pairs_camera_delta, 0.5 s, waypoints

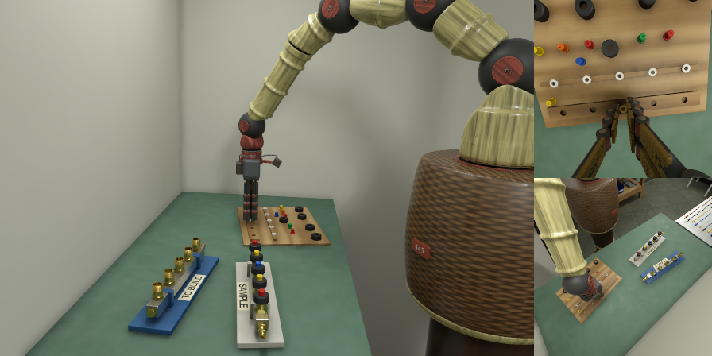R -52 110 1415, -3 97 24, 5 24 -97, 13. Base. Camera 1333, 3 -97 -24

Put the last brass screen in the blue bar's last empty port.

position x=-12 y=-56 z=-52 grip=-3 | base forward=+0 left=+0 turn_left=+0.0
